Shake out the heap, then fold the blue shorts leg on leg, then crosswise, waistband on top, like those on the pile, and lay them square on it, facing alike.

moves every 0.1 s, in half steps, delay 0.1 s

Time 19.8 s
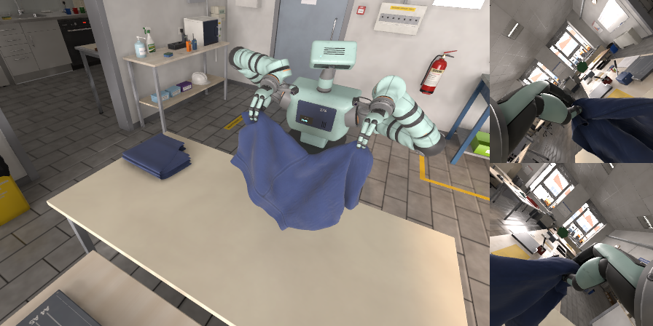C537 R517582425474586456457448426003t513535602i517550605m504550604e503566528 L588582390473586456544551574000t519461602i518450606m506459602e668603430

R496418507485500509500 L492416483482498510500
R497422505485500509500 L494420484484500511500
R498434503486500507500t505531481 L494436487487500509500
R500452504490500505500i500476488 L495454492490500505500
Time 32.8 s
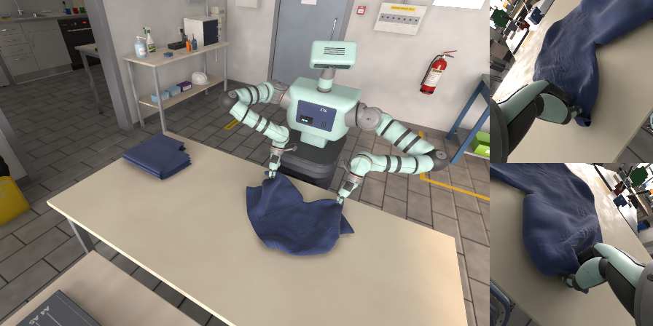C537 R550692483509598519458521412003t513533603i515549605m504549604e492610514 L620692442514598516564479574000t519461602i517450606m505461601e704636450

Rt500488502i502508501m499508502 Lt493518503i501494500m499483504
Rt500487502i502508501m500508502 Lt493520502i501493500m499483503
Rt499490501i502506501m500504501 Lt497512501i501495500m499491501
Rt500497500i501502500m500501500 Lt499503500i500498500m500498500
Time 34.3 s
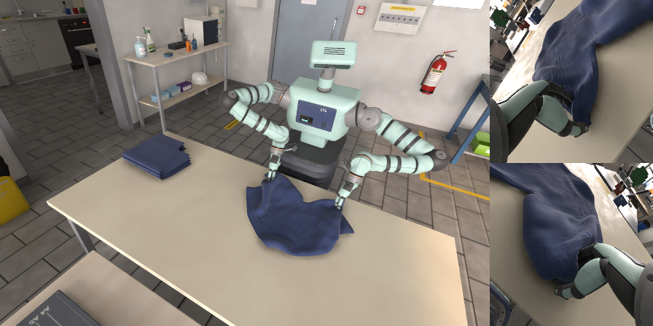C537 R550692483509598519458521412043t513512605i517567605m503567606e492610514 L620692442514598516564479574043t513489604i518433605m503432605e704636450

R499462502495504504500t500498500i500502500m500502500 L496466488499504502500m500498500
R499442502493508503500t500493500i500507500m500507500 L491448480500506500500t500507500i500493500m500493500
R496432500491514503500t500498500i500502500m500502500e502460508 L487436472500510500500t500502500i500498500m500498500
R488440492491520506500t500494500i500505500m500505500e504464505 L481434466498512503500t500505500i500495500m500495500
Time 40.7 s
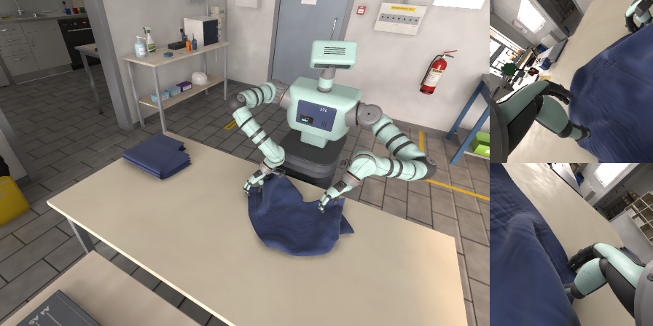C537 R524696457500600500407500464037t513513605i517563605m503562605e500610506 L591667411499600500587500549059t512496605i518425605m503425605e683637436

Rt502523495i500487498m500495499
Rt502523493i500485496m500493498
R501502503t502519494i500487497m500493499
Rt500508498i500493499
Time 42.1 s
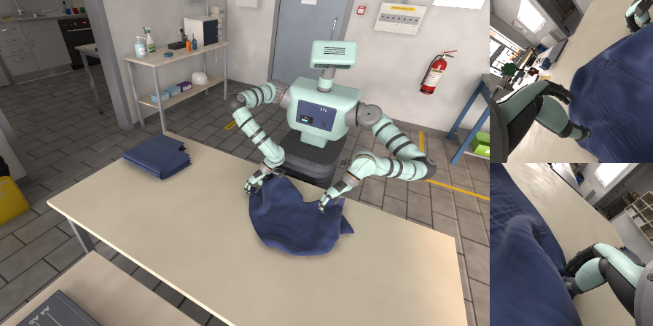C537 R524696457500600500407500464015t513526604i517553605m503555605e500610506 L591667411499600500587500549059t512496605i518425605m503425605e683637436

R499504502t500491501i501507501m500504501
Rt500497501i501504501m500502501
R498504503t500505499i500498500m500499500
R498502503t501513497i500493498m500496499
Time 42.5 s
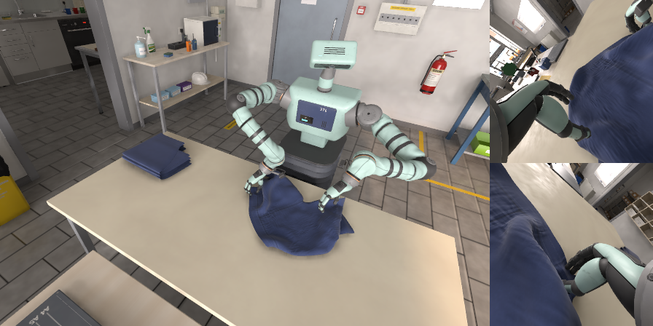C537 R524696457500600500407500464021t513522604i518555605m503556605e500610506 L591667411499600500587500549059t512496605i518425605m503425605e683637436

Rt502520494i499488497m500494498
Rt502522492i499487496m500494498
Rt503522490i499486494m500493497
R500502504t502516492i500489495m500494498
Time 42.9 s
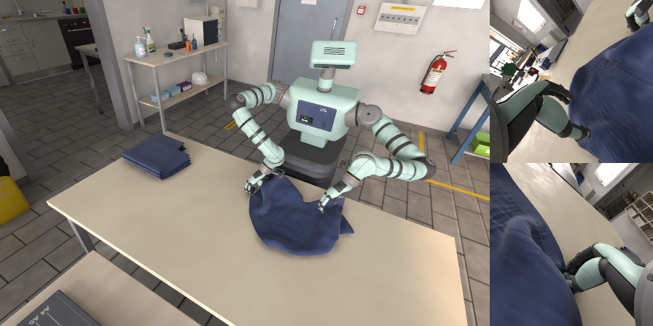C537 R524697457501600500407500464001t514536601i517548603m503550603e500610506 L591667410500600500587500549059t512496605i518425605m503425605e683637436

Rt501513494i500490496m500496499
Rt501509497i500492498m500499501
Rt500505498i500494499m500501501
R499504502t500502500i500496500
Rt500500501i501498500m500501501
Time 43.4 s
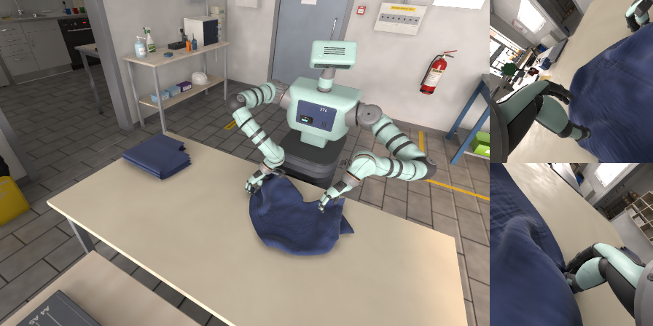C537 R524697457500600500407500464000t514535602i517548604m503548603e500610506 L591667411500600500587500549059t512496605i518425605m503425605e683637436

Rt500501500i500498500
R501504503t500503499i500497499
Rt500505498i500496499m500499500
Rt501513495i500491497m500497499
R500502504t502522489i499485493m500493497
Rt504528483i499480490m501491496
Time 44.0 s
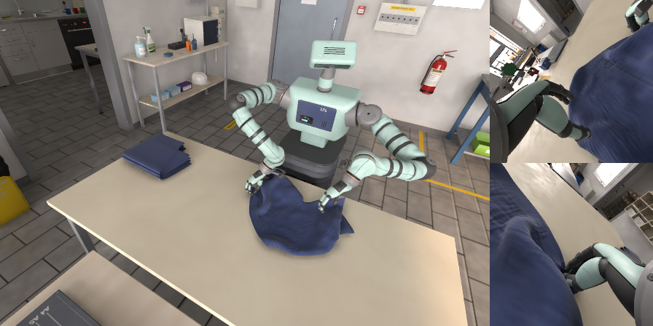C537 R524697457500600500407500464000t514535602i517548604m503547603e500610506 L591667411500600500587500549059t512496605i518425605m503425605e683637436

R499504502t504529482i500479489
hold
Rt505529481i500478488m500492496
hold
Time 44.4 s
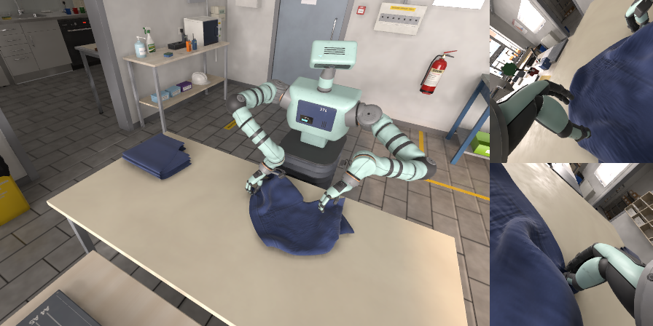C537 R524697457500600500407500464000t514536602i517548604m504545603e500610506 L591667411500600500587500549059t512496605i518425605m503425605e683637436

Rt504530481i499477488
Rm500492496
hold
R499496502
R498488506e504484498
R498478511502500501500e506470499
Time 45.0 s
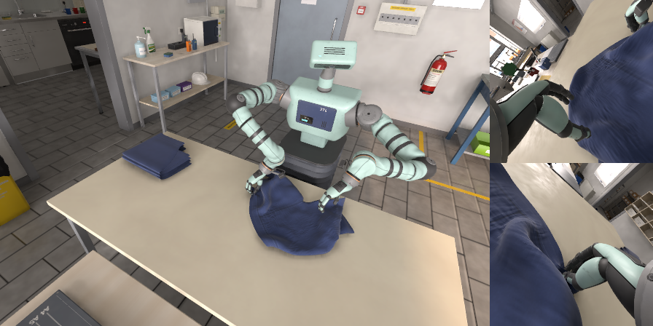C537 R524696457501600500407501464000t514536602i517548604m503544603e501608506 L591667410500600500587500549059t512496605i518425605m503425605e683637436

R495460518e496462509
R493450526e487458520
R489452536
R486458544
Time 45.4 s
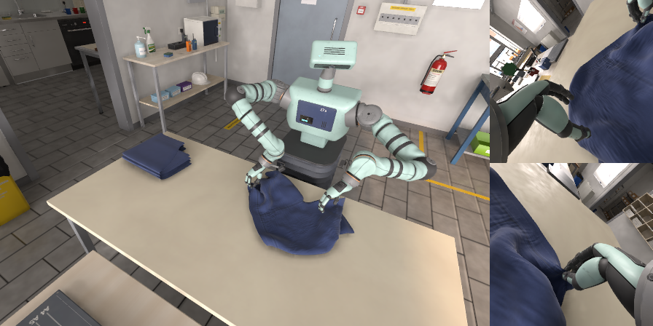C537 R523687462500600500407500464000t514536602i517548604m503544603e498599510 L591667411499600500587500549059t512496605i518425605m503425605e683637436

R483466549500498500500
R482472550
R483476553500498500500
R482480555
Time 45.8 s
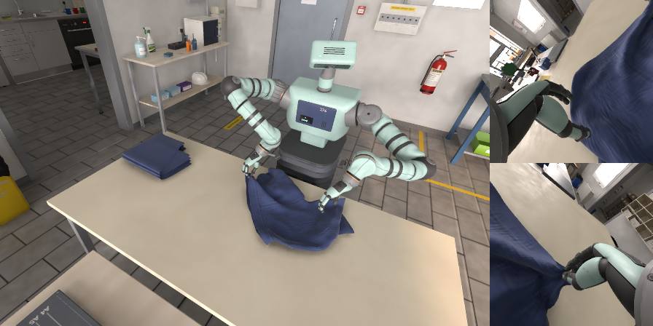C537 R519680473500600500408500462000t514536602i517548604m503544603e493593518 L591667411500600500587500549059t512496605i518425605m503425605e683637436

R480484556502498501500
R480486556502496501500
R479490558
R480492556501498498500
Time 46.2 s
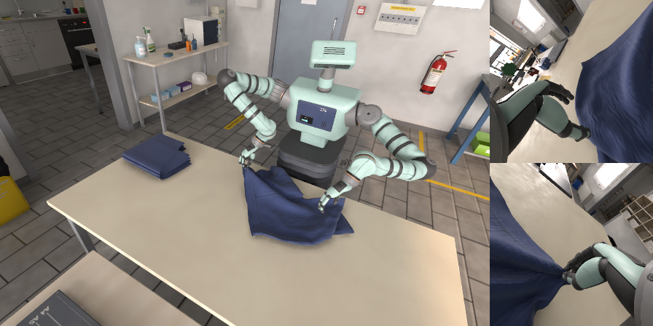C537 R514678486500600500408500460000t514536602i517548604m503544603e488589528 L591667411499600500587500549059t512496605i518425605m503425605e683637436

R484494544
R488496533502498501500
R494498517
hold
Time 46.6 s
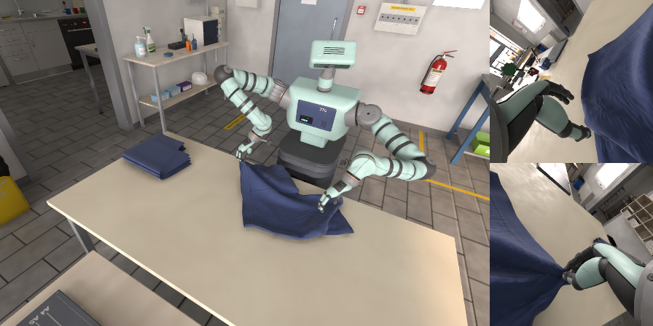C537 R512678493500600500409500459000t514536602i517548604m503544603e485588535 L591667411500600500587500549059t512496605i518425605m503425605e683637436

hold
hold
R501496503
hold
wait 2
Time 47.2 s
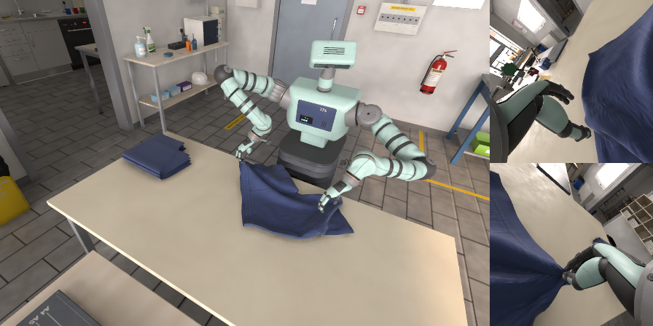C537 R512677493500600501409500459000t514536602i517548604m503544603e485588535 L591667411500600500587500549059t512496605i518425605m503425605e683637436

L483498504500504500500
L462498507500508500500
L441498510500512500500
L429502511498516499500
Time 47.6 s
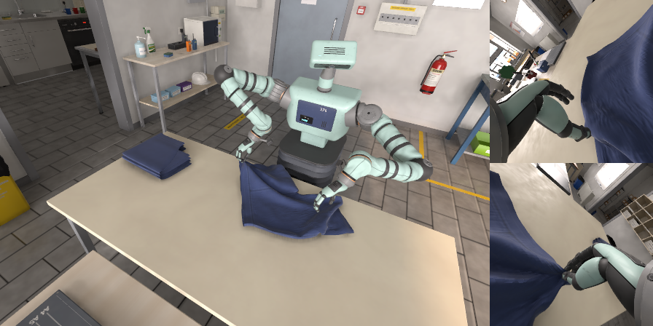C537 R512677493500600501409500459000t514536602i517548604m503544603e485588535 L584667411500600500590500544059t512496605i518425605m503425605e676639434

L421504511498518499500
L421506511499516502500i500501500m500501500
L421510511499516502500
L421512511499516502500t500499500
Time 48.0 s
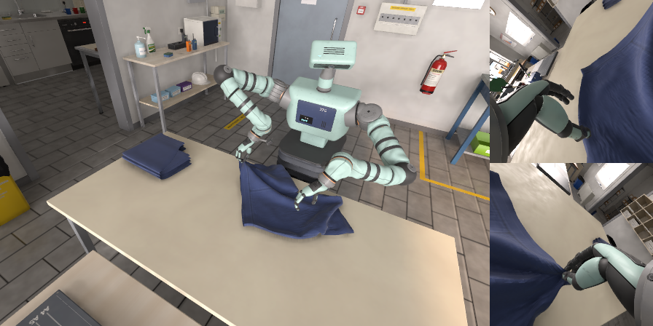C537 R512677493500600501409500459000t514536602i517548604m503544603e485588535 L566669413500600500595500532058t512496604i518425605m503425605e659642431

L424512511499516502500
L424516511500516500500i500501500
L424518511499516502500
L424520511499516502500t500499500
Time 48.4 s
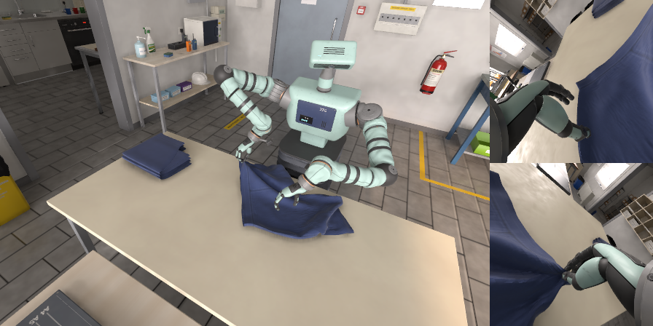C537 R512678493500600501409500459000t514536602i517548604m503544603e485588535 L548674415500600500598500520057t512496604i518426605m503426605e642644432

L427520510499516502500m500501500
L427522510499514502500i500501500
L427528510499514502500t500499500
L432534509499514502500
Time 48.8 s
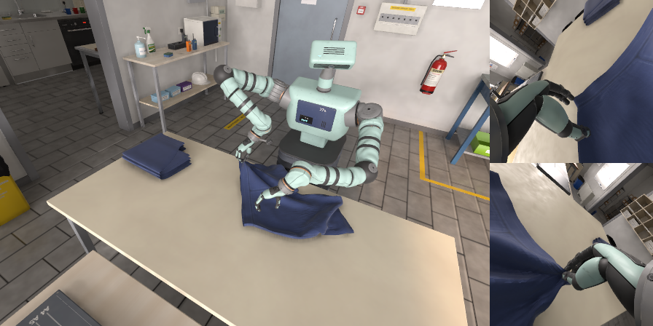C537 R512677493500600501409500459000t514536602i517548604m503544603e485588535 L531679417501600500600499508056t513495604i518427605m503426605e624644437

L448546507499510502500m500501500
L466556504499506502500
L484552502499504502500
L499540502
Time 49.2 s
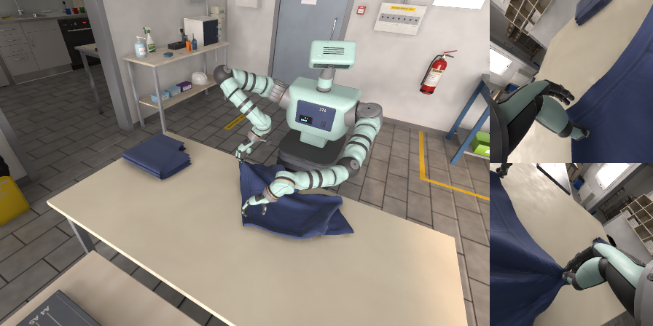C537 R511678493500600501409500459000t514536602i517548604m503544603e485588535 L522691418500600500600500502055t513495604i518427605m503427605e613645444

L504520500
L504504500
hold
hold
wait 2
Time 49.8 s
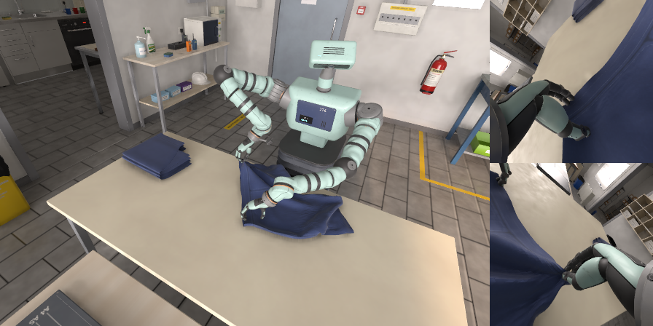C537 R511678493500600501409500459000t514536602i517548604m503544603e485588535 L523694418500600500600500502055t513495604i518427605m503427605e613647445

L506496502
hold
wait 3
L503498502
L503502502
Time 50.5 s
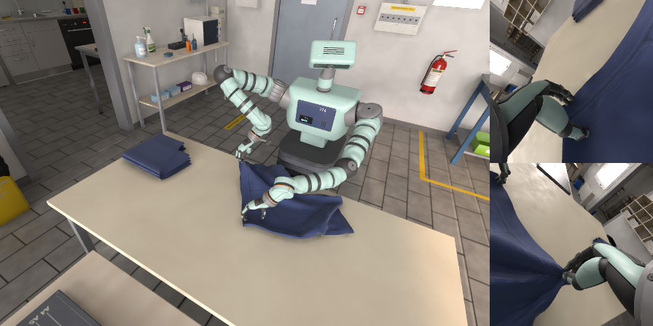C537 R511678493500600501409500459000t514536602i517548604m503544603e485588535 L523694418500600500600500502055t513495604i518427605m503427605e614647444

L503502502
L503502502
L503502502
L502502501
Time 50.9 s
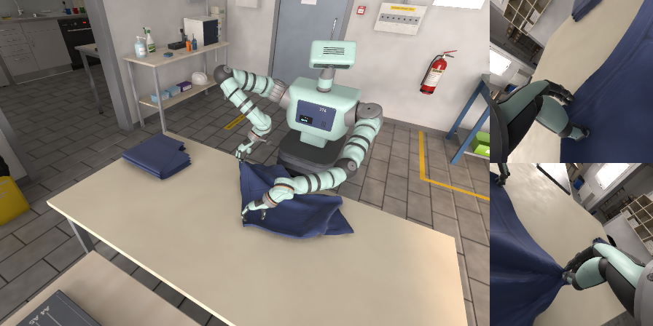C537 R511678493500600501409500459000t514536602i517548604m503544603e485588535 L523696418500600500600500502055t513495604i518427605m503427605e614648445

L502502501
L503500502
hold
L503500502
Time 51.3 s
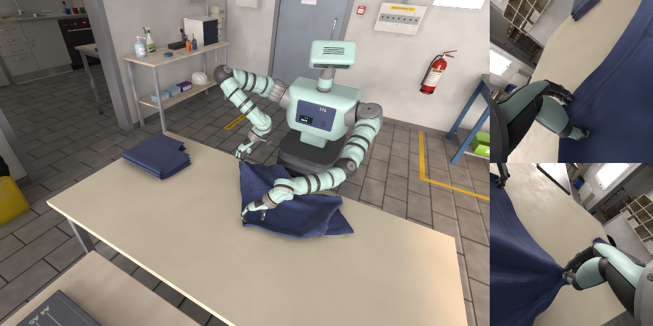C537 R512678493500600501409500459000t514536602i517548604m503544603e485588535 L523696418500600500600500502055t513495604i518427605m503427605e613648445

hold
L503502502t500496500i500503500m500501500
Lt501487500i500509500m500504500
Lt501478497i500515499m500507499
Lt501478496i500515498m500509499
Lt501481496i500514498m500510499
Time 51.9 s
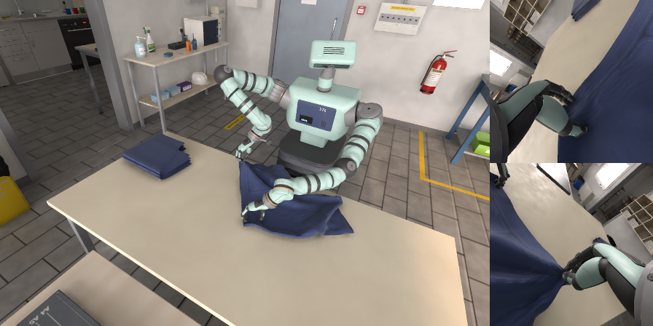C537 R512678493500600501409500459000t514536602i517548604m503544603e485588535 L523696418499600500600501502035t513481604i518436605m503432604e613648445

Lt500492499i500508499m500507500
Lt500498500i500504500
Lt499507502i500497501m500499501
Lt499513502i500492501m500495501
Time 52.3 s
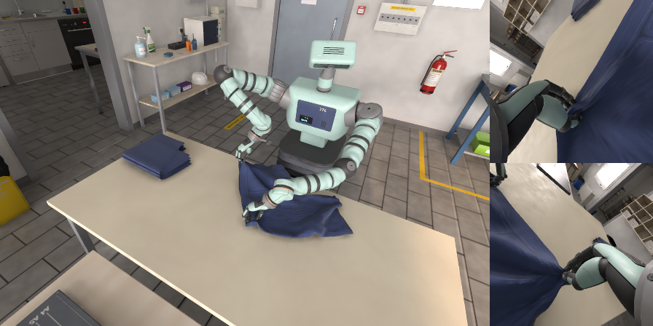C537 R511678493500600501409500459000t514536602i517548604m503544603e485588535 L523697418500600500600500502017t514471602i518444604m503440604e613648445

L504502500t499515502i500491501
Lt500513501i500490501m500494501
Lt500510501i500492501
Lt500508501i500493501
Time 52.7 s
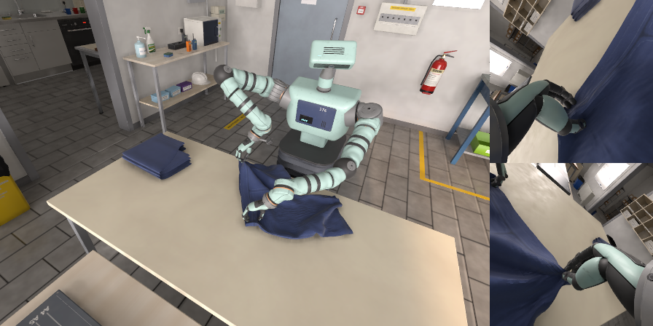C537 R512677493500600501409500459000t514536602i517548604m503544603e485588535 L523697418499600500600501502037t513486604i518437605m503435604e613648445

Lm500497501
Lt500497500i500499500m500499501
L503502502t500486498i500507499m500503500
Lt501473494i500515497m500507498
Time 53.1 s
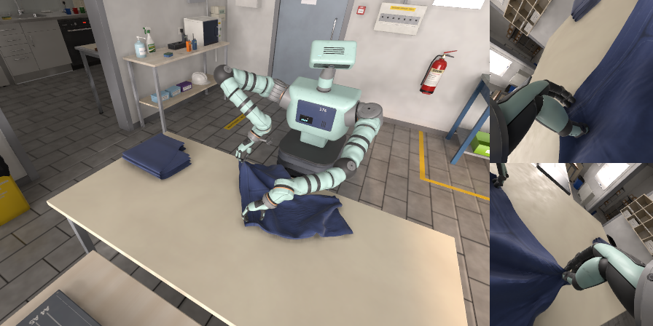C537 R512677493500600501409500459000t514536602i517548604m503544603e485588535 L523696418499600500600501502043t513489605i518434605m503434605e613648445

Lt503464488i500523494m501511497
Lt504468487i499522493m501513497
L504500500t502483493i499514496m500509499
Lt500495499i499507499m500504501
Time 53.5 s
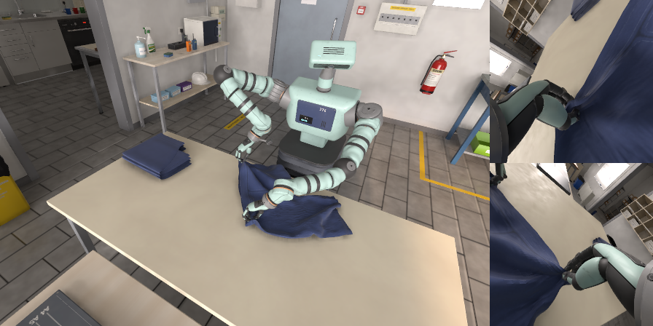C537 R511678493500600501409500459000t514536602i517548604m503544603e485588535 L523697418500600500600500502002t515462599i517449602m504445602e613648445

L504500500t500500501i500504500m500501501
L504502500t499502502i500503500m500500501
L504504500t499504502i501502500m500500501
Lt499504502i501500501
Lt499504502
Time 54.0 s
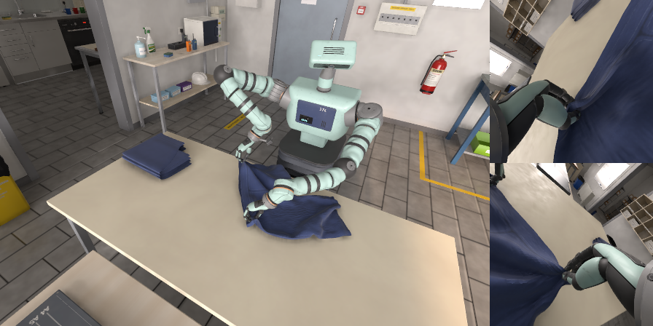C537 R512677493500600501409500459000t514536602i517548604m503544603e485588535 L523697418500600500600500502006t514467602i518450604m504447604e613648445

L504504500t499504501i500498501m500499501
Lt500506501i500496501m500497501
Lt500509501i500493501m500496501
Lt500509501i500492501m500495501
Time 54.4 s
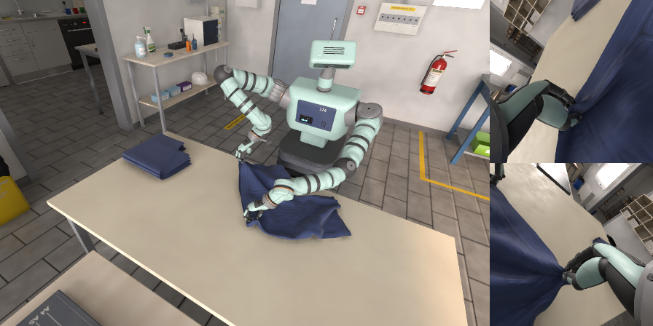C537 R512677493500600501409500459000t514536602i517548604m503544603e485588535 L523697418499600500600501502012t513472603i517449604m504446604e613648445

Lt500509502i500492502m500495502
Li500492502m499495502
Lt500499500i500497501m500498501
Lt500492499i500502500m500501500
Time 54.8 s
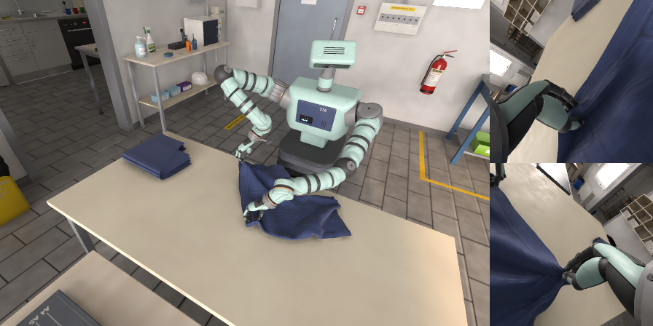C537 R512677493500600501409500459000t514536602i517548604m503544603e485588535 L523697418499600500600501502022t513478605i517444605m503443605e613648445

L504504500t501487497i500506499m500503499
Lt501487496i500507498m500504499
Lt502482493i500511496m500506498
L504502500t502482492i500512495m500507498
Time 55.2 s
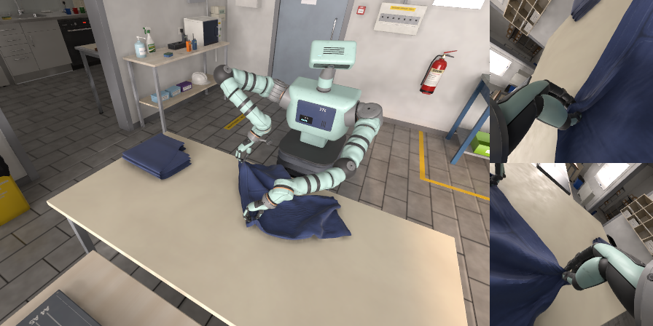C537 R511678493500600501409500459000t514536602i517548604m503544603e485588535 L523697418500600500600500502004t514465601i517450603m504447603e613648445

Lt503477488i499517493m500509497
Lt503476486i499518492m500509497
L504502500i499519492
L504504500t503478488
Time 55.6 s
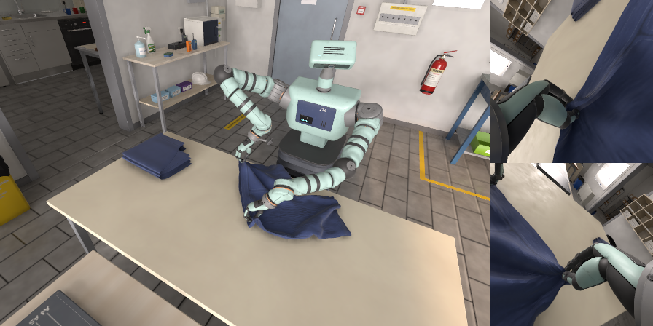C537 R512677493500600501409500459000t514536602i517548604m503544603e485588535 L523697418500600500600500502000t514463601i517450604m503450603e613648445

Lt502481490i500517493m501507498
Lt501484493i496513495m501505499
Lt502480490i495515494m500507498
L503502502m500507498
